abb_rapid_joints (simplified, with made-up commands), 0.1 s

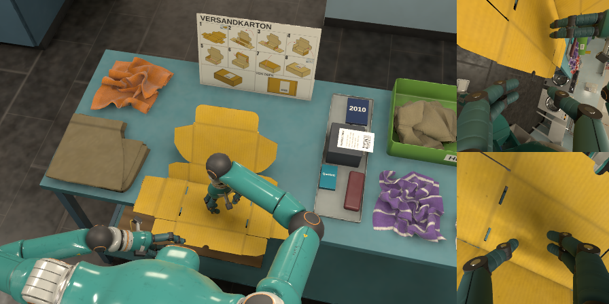R joints 70 28 -60 88 -115 96 125, 456 -39 831, 0 -3 -100, -54 84 -2, 45, tips 0 -32 146, 12 30 147, -12 31 147. L joints 14 62 -42 141 -133 36 -3, 279 72 859, 31 -76 -57, 21 -53 82, 46, tips 0 32 146, 12 -31 147, -12 -31 147. Torso joints 478. Base. Camera -241 -281 2287, 52 16 -84, 22 -97 -5
T_ROB_R: MoveAbsJ [70.2,27.6,-59.6,87.8,-115.0,96.3,125.3], v10, fine, tool0;
T_ROB_R: g_MoveTo 45.4;
T_ROB_R: Set_thumb [0.0,-31.9,145.6];
T_ROB_R: Set_index [11.5,30.4,147.1];
T_ROB_R: Set_middle [-11.5,30.8,146.8];
T_ROB_L: MoveAbsJ [14.0,62.2,-42.1,141.0,-133.1,36.2,-3.1], v10, fine, tool0;
T_ROB_L: g_MoveTo 45.6;
T_ROB_L: Set_thumb [0.0,32.0,145.8];
T_ROB_L: Set_index [11.5,-30.6,146.8];
T_ROB_L: Set_middle [-11.5,-30.8,146.7];
Set_torso [477.9];
Set_base [0.0,0.0,0.0];

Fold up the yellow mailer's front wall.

T_ROB_R: MoveAbsJ [69.1,27.0,-60.7,86.2,-116.3,94.4,124.4], v150, fine, tool0;
T_ROB_R: g_MoveTo 45.6;
T_ROB_R: Set_thumb [0.0,-31.9,145.9];
T_ROB_R: Set_index [11.5,30.7,147.1];
T_ROB_R: Set_middle [-11.5,31.2,146.9];
T_ROB_L: MoveAbsJ [11.1,52.1,-44.1,137.5,-142.6,39.1,-2.2], v500, fine, tool0;
T_ROB_L: g_MoveTo 46.2;
T_ROB_L: Set_thumb [0.0,31.9,145.8];
T_ROB_L: Set_index [11.5,-31.3,146.7];
T_ROB_L: Set_middle [-11.5,-31.6,146.7];
Set_base [0.0,-0.1,0.0];
